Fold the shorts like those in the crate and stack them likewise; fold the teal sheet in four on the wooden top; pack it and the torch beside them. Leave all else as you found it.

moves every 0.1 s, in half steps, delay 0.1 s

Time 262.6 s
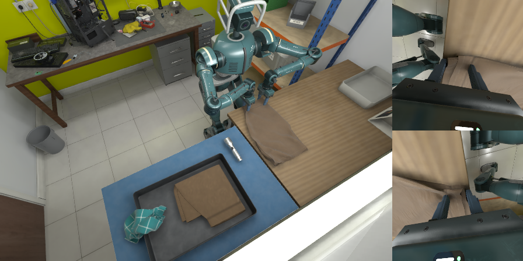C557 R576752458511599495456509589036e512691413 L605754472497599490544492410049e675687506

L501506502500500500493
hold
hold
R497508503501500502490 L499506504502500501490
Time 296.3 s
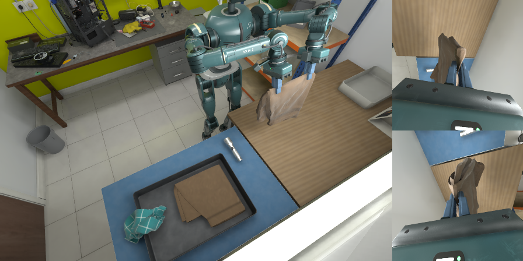C557 R581648395523593470460537584007e495617411 L619650413510593464541463416008e654618494

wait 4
L500500500
hold
hold
hold
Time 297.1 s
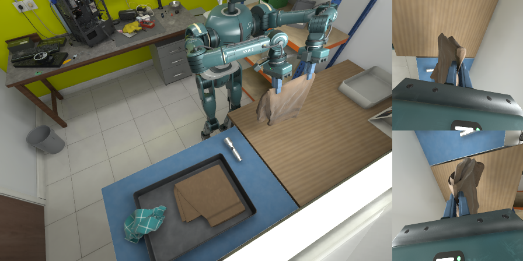C557 R581648395523593470460537584007e495617411 L619650413510593464541463416008e654618494

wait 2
B497498500
B489492500
B478484500
B469477500
R493496504 B468476500
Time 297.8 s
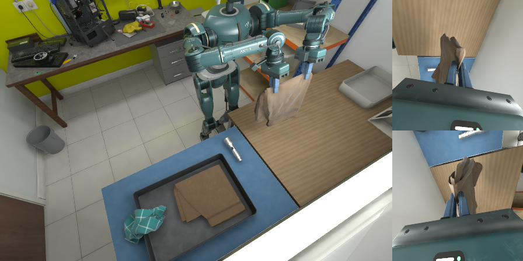C557 R577649397522593470459537584007e491617414 L615651415510593464541463416008e649618496

B473480501
B485489501
hold
B502498500
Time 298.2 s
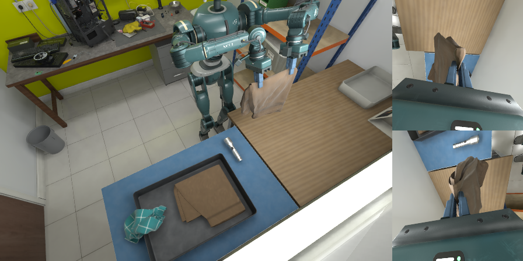C557 R563648404523593470460537584007e478617420 L601650423511593464540463417008e637618503

B504495500
B504491500
B504488499
B504484500
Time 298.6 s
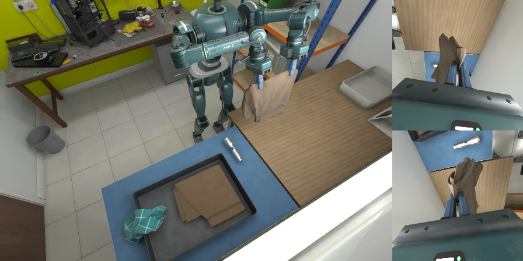C557 R563648402523593470459537584007e477617418 L601650420510593464541463417008e636618501

B505481500
B507479500
B508477500
B508474500
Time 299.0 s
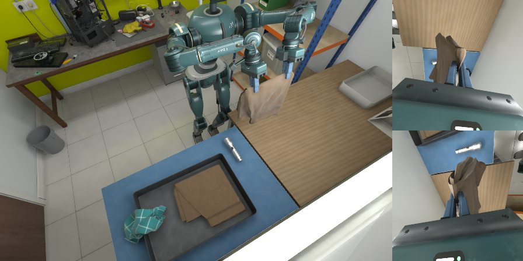C557 R557648397523593470460537584007e471617413 L595650415510593464541463417008e630618495

B509472500
B510470500
B510468500
B511466500
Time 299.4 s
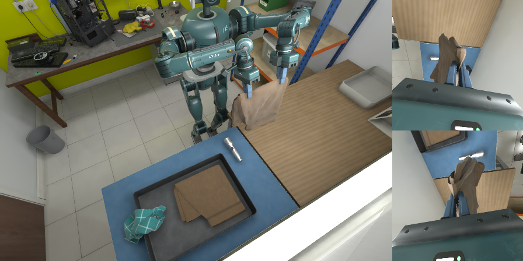C557 R548648388523593470460537584007e462617404 L586650406510593464541463417008e621618487

B512464500
B512463500
B512462500
B512461500
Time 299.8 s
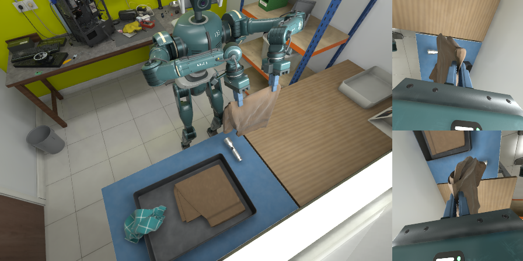C557 R536648377523593470460537584007e451617393 L575650395510593464541463417008e609618476

B513461501
B513460501
B513460500
B513460500
